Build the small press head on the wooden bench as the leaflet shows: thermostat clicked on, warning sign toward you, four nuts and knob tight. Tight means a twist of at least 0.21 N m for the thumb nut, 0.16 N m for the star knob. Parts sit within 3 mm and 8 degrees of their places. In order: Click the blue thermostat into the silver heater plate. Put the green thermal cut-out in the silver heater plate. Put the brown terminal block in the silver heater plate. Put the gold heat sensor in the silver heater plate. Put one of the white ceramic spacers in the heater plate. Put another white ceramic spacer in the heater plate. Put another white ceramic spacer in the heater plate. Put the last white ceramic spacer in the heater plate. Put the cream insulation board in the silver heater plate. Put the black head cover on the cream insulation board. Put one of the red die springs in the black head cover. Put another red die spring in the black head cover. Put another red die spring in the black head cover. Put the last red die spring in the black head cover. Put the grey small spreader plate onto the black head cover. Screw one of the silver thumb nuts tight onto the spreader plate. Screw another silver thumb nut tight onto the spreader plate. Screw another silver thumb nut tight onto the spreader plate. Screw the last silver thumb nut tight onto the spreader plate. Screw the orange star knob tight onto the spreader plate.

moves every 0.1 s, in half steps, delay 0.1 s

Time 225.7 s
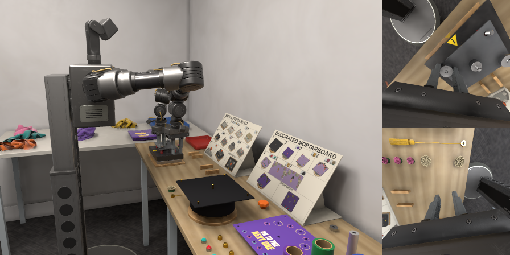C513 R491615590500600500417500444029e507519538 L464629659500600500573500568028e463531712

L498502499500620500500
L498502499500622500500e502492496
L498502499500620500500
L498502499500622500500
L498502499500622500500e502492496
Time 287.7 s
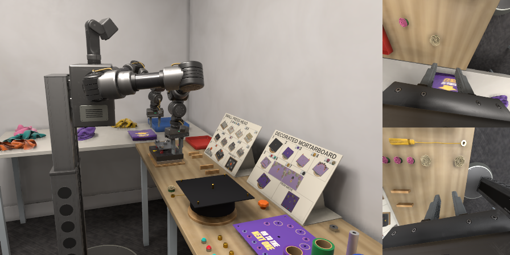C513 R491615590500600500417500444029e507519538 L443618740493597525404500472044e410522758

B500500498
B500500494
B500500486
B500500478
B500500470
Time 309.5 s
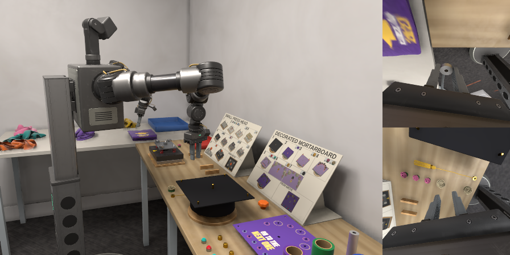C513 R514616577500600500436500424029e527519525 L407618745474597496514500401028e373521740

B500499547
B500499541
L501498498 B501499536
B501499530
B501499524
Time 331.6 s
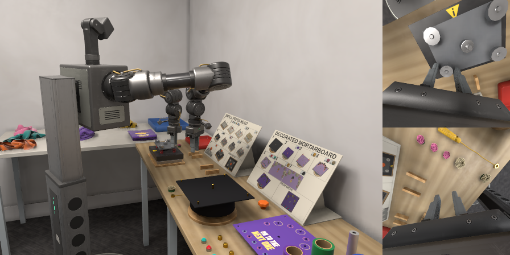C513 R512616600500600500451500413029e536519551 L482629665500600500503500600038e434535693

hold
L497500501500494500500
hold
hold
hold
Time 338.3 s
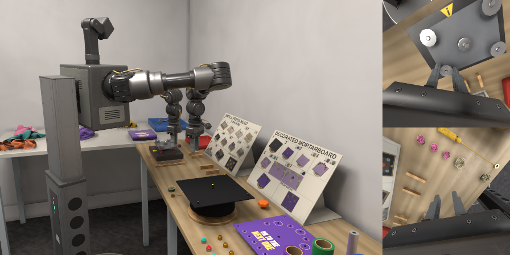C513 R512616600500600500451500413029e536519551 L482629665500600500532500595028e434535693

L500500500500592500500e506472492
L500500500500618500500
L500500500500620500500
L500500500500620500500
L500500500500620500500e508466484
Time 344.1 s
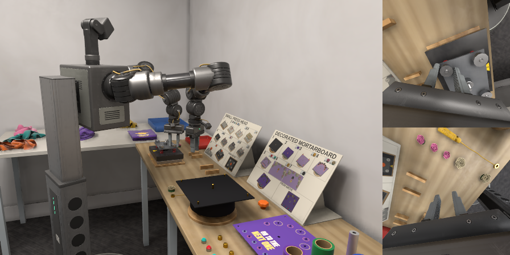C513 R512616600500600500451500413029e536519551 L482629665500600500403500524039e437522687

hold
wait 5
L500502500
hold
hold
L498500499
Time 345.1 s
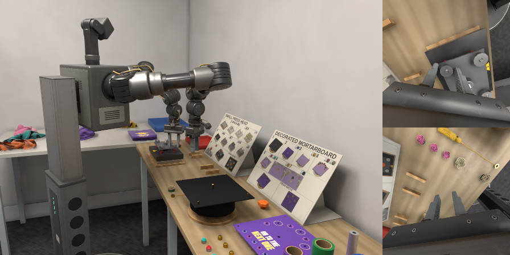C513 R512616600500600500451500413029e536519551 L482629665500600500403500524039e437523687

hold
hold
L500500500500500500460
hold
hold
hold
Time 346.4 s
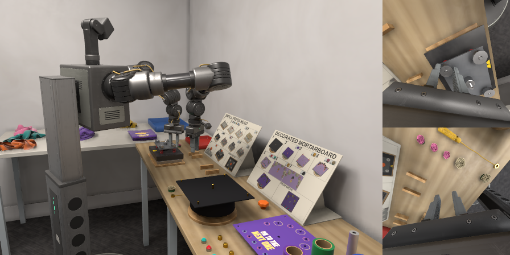C513 R512616600500600500451500413029e536519551 L482629665500600500407500536029e437522687

hold
hold
hold
L500500500500514500500
L500500500500528500500
L500500500500540500500
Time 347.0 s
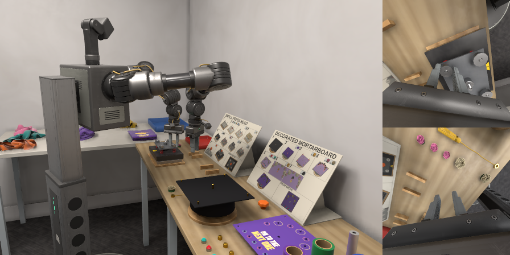C513 R512616600500600500451500413029e536519551 L482629665500600500405500530029e437522687

L500500500500538500500
L500500500500526500500
hold
hold
hold
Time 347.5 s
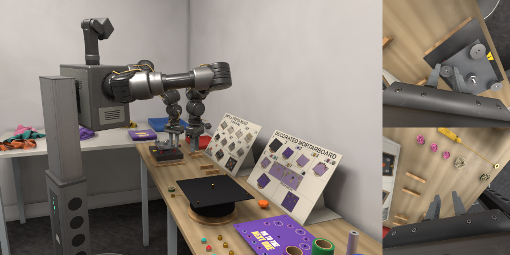C513 R512616600500600500451500413029e536519551 L482629665500600500413500549028e438521686

L500500500500510500500
L500500500500520500500
L500500500500526500500
L500500500500526500500
L500500500500518500500
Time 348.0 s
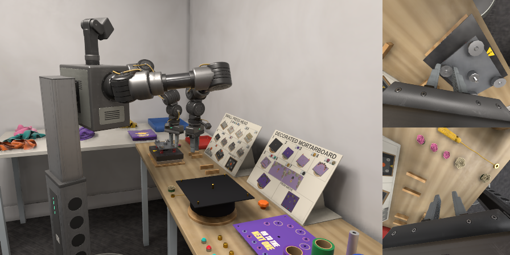C513 R512616600500600500451500413029e536519551 L482630665500600500420500560028e438520685

L498500499500510500500
hold
hold
L498500499500504500515
L498500499500504500512
hold
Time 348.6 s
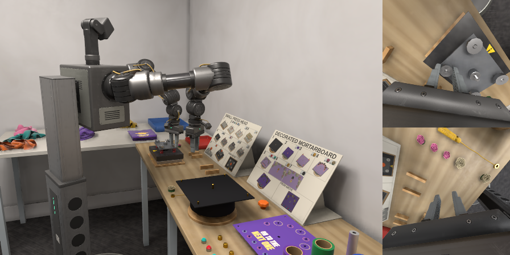C513 R512616600500600500451500413029e536519551 L482630665500600500422500563041e438519685

hold
hold
hold
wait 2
R519500480500498500528 L496474503500498500500
R543500458500496500500 L487450509500494500500
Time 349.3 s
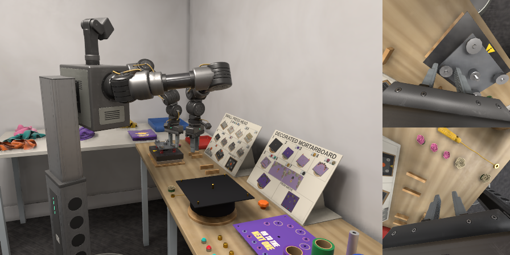C513 R513616599500600500451500413029e536520550 L481628665500600500423500564040e438518685

R572502430500494500500 L454438531500478500500
R589504412500492500500 L417448551500462500500
R599506402500490500500e487506380 L392462570500452500500
R602506401501490498500e480506390 L383474576500448500500
R605508400499490497500 L376484580500446500500
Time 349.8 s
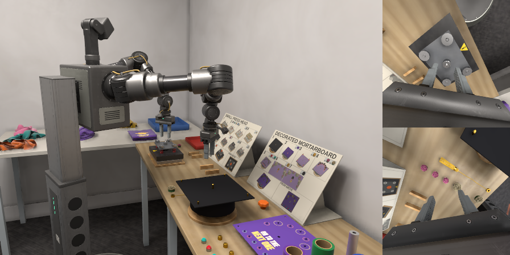C513 R535617578499600501457500410057e533521523 L462617678500600500407500537040e422507703

R603512399498490499500 L379490579500444500500e389504600
R606516396498490499500 L379494579499444502500e375518601
R605520398501490498500 L379496579499444502500e365532594
R605524400501490498500 L379500579499446502500e362528577
R602528401499490497500e494528481 L380500577500446500500e355530565
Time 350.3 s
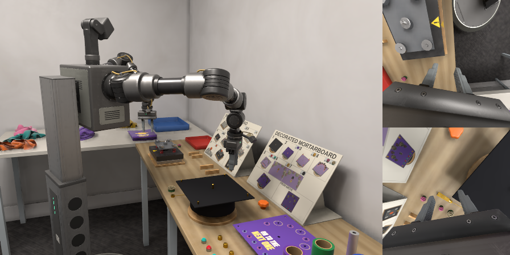C513 R560621553499600501465501406057e529525508 L433615697500600500400500491040e391511727

R602540401499490497500e501532498 L384502575500448500500
R597552405499492497500e509542518 L392502570499452502500e363526535
R587572418499492497500 L415502556501462503500e388528523
R571586437498494499500 L441502538501472503500e420524514
R545582462e512564548 L470502521502484501500
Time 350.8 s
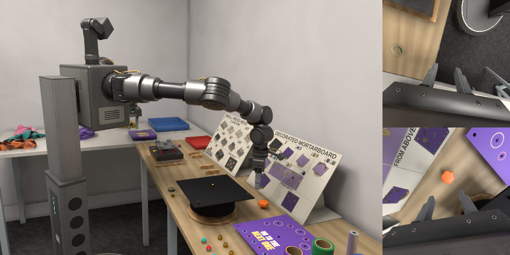C513 R582635531499600500472500404057e531536514 L409615713500600500411500455040e361518735

R522566486499498497500e506554529
R505540498 L500500500500500500500
hold
hold
L497500501
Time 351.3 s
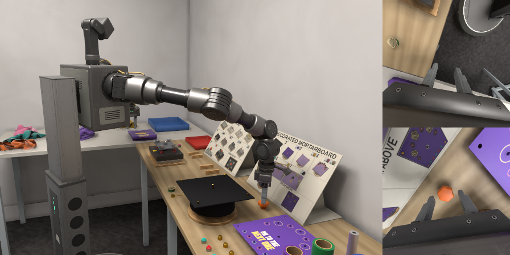C513 R585644529500600500473500404057e532543518 L408615713500600500412500453040e359518736

hold
hold
hold
hold
hold
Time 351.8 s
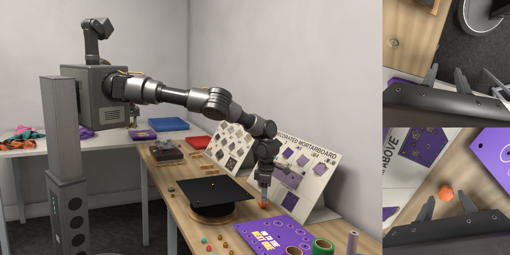C513 R585644529500600500473500404057e532543518 L408615713500600500412500453040e359518736

R500514500500494500500 L500500500
R502528501500490500500
R500534500
R500530500
R500518500
R500506500
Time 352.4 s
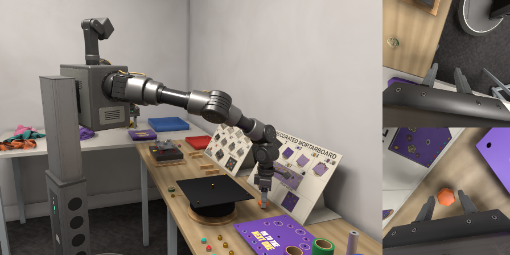C513 R585650529500600500477500403057e532547521 L408615713500600500412500453040e359518736

hold
R498500499500500500480
hold
hold
hold
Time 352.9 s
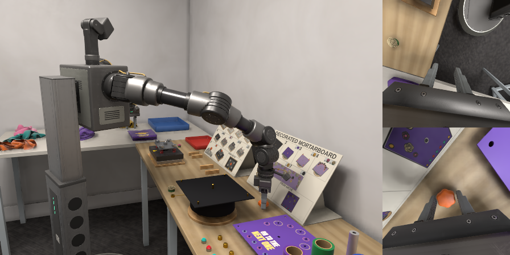C513 R585651529500600500477500403042e532547521 L408615713500600500412500453040e359518736

hold
R500500500500500500491
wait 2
R496474505500496500500
R489450514500490500500
R473434533500476500500
R453434555500460500500
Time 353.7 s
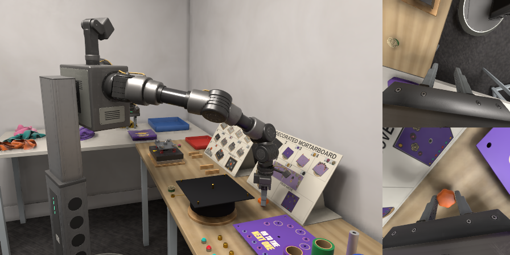C513 R584645531501600500481500402042e531541516 L408615713500600500412500453040e359518736

R435440578499446502500
R426450593501436503500
R416458604501426503500e503464504
R411462610501422503500
R409464614500420500500
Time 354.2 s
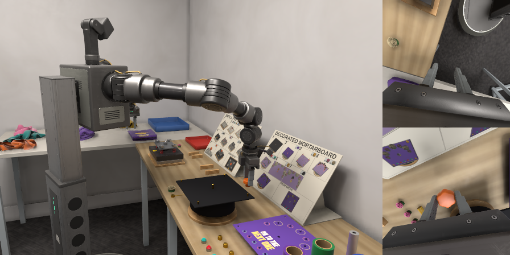C513 R567632552500600500533500405042e531531513 L408615713500600500412500453040e359518736

R408468615500420500500
R405468616499416502500
R406470615499418502500e518472582
R405470616501418503500
R405472616501418503500
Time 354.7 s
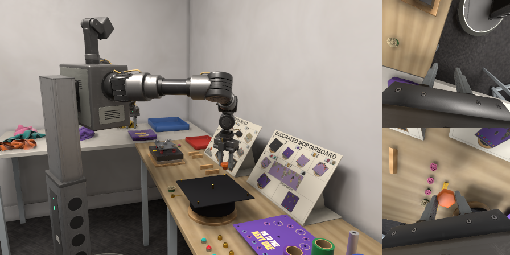C513 R544624580501600500586499449042e535525530 L408616713500600500412500453040e359518736

R405472616499418502500
R405476614500418500500
R406476615500418500500e492472625
R406476615500418500500
R405476616499418502500
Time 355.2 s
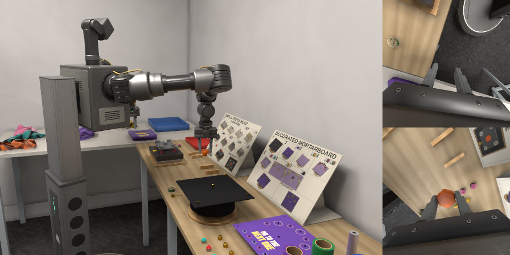C513 R521618608501600500599500517042e534520560 L408616713500600500412500453040e359518735

R405476618501418503500
R405478618502418501500
R405482616502418501500e441480629
R405484616500416500500e432478627
R405486616500416500500e421482622
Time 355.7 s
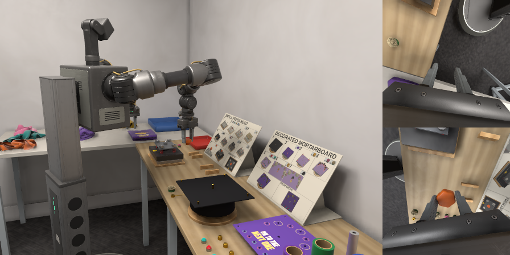C513 R498612637500600500564500577042e522515593 L408615713500600500412500453040e359518736

R404494615500416500500e410490616
R405498614502418501500
R413498606502424501500
R427498591503434499500
R444506569503450499500
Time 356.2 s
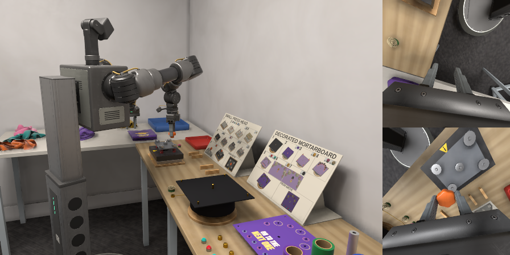C513 R476611665500600499500501600042e499513619 L408616714500600500412500453040e359518735

R461516548502464501500
R478530527500480500500
R489538513500490500500
R496528505
hold
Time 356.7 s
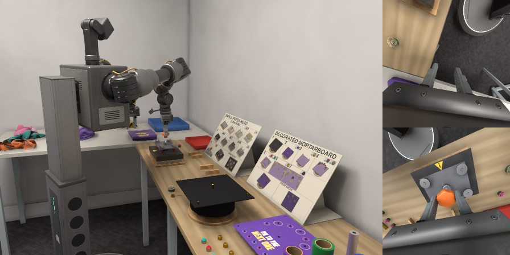C513 R468617674500600500477500597042e491518625 L408615714500600500412500453040e359518735

R501500498
hold
hold
hold
hold
R500502500
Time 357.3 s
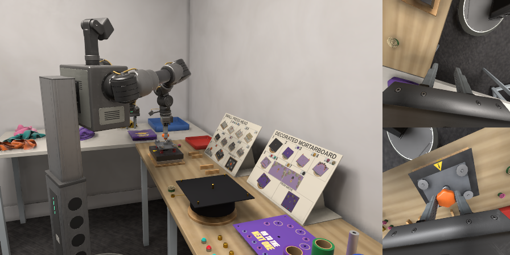C513 R468618674500600500477500597042e491518625 L408615714500600500412500453040e359518735

R500504500
R500508500
R500510500
R500510500
R500510500
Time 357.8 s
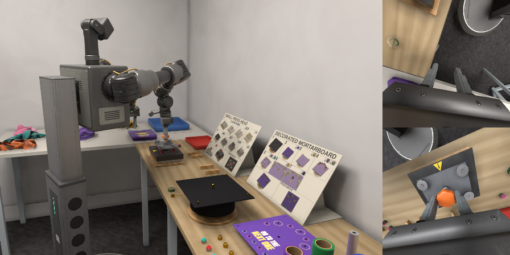C513 R468620674500600500477500597042e491520626 L408615714500600500412500453040e359518735

R500510500
R500510500
R500508500
hold
hold
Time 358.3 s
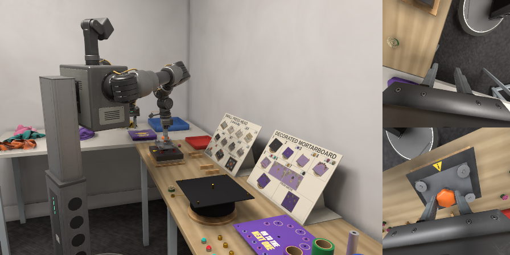C513 R468622674500600500477500597042e490521626 L408615713500600500412500453040e359518735

R501502498500546500500
R501502498500594500500
R501502498500622500500
R501502498500626500500
R501502498500626500500
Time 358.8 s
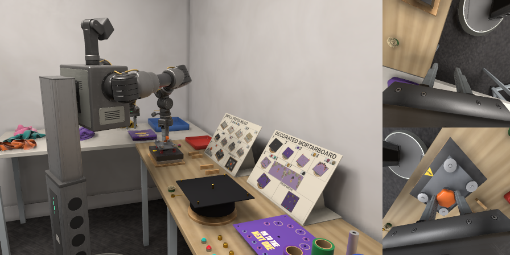C513 R468622675500600500546500589042e493527625 L408616714500600500412500453040e359518735

R501502498500628500500e506520496
R501502498500626500500e505512498
R501502498500624500500e503502499
R501502498500624500500e503502499
R501502498500626500500e503500499
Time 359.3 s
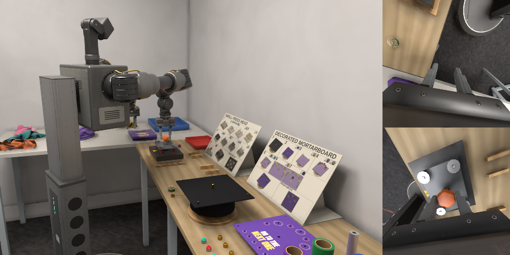C513 R468622675500600500600500502042e494529624 L408616714500600500412500453040e359518736

R501502498500626500500e500498500 Le497502501
R501502498500626500500e500500500 Le497500501
R501502498500624500500e500502500 Le500498500
R501502498500624500500e500502500 Le500496500
R501504498500626500500e500502500
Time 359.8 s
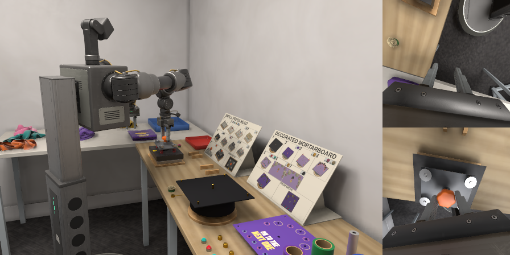C513 R468622675500600500550500413042e494529624 L408616714500600500412500453040e359518735

R501504498500624500500e500502500
R501504498500624500500e498502499
R500504500500624500500e500504500 Le497502501
R500504500500626500500e499500502
R500504500499624502500e500504500
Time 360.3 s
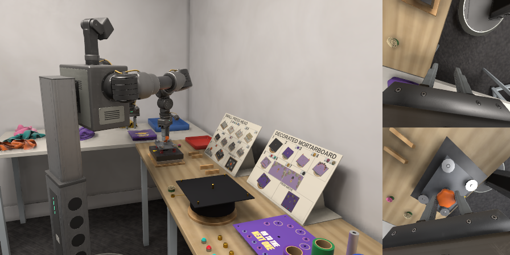C513 R468622674500600500448500414042e494529624 L408615713500600500412500453040e359518736

R500504500499624502500e500502500
R500504500500626500500e502504501
R500504500500626500500e502506501
R500504500500620500500e499498502
R500504500500578500500
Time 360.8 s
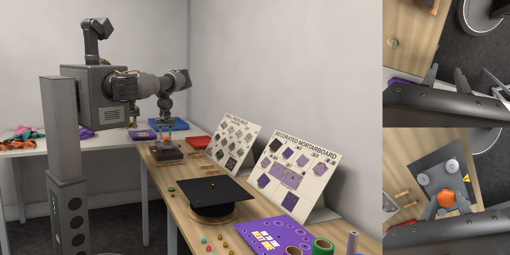C513 R468622674500600500400500503042e494529625 L408615713500600500412500453040e359518735

R500504500500532500514
R500504500500506500509
hold
hold
R500498500
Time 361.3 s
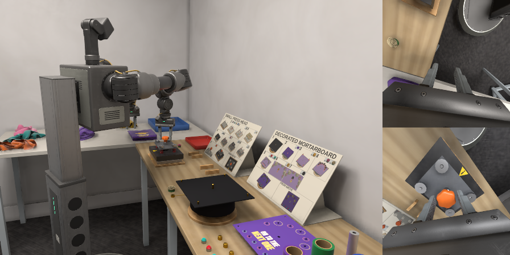C513 R468622674500600500402501518051e494530625 L408616714500600500412500453040e359518735

hold
hold
hold
R502500501500450500500e499482502
R500500500500402500500
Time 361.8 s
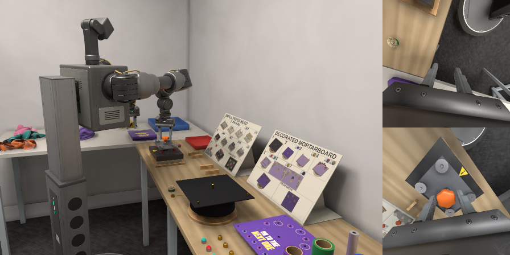C513 R468622674500600500400500508051e493529625 L408615713500600500412500453040e359518735

R500498500500374500500
R498500499500372500500e487464505
R500498500500372500500
R501498498500372500500e489478504
R500498500500374500500e497492501
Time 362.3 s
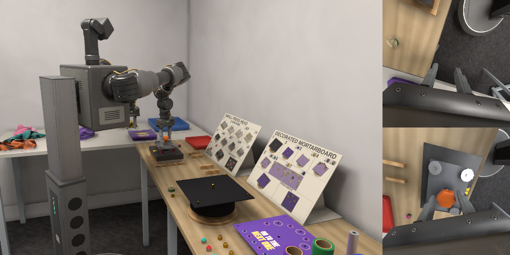C513 R468622675500600500446500416051e490521626 L408615713500600500412500453040e359518735

R501502498500372500500
R500500500500372500500e497496501
R500498500500372500500e500502500
R500500500500372500500e505508498
R500500500500372500500e503504499
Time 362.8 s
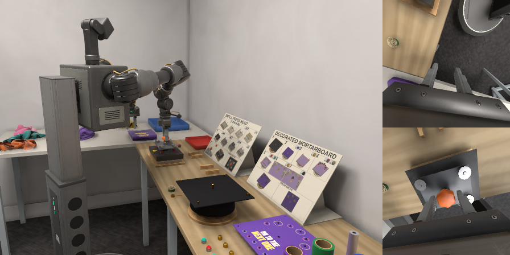C513 R468622674500600500550500413051e490520626 L408615713500600500412500453040e359518735

R500500500500372500500e500500500
R500500500500372500500e500500500
R500498500500372500500e497496501
R500498500500372500500e500500500
R500500500500372500500e504498497
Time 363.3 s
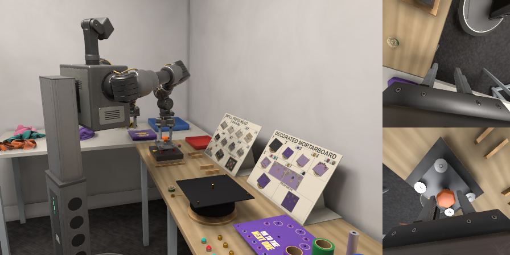C513 R468622674500600500600500504051e490520626 L408616713500600500412500453040e359518735

R500500500502372501500e503502499
R501500498500372500500e500498500
R501500498500372500500e500500500
R500500500500372500500e497498501
R500498500500372500500e497496501
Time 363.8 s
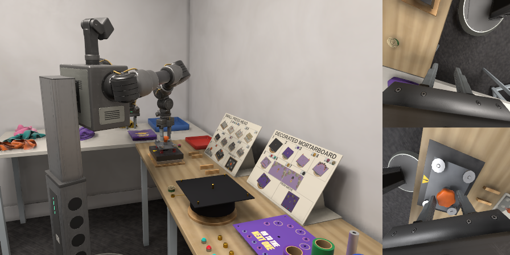C513 R468622674500600500542500591051e490520626 L408616713500600500412500453040e359518736

R500498500500374500500e497496501
R500500500500382500486
R501500498500420500500
Re500498500
hold
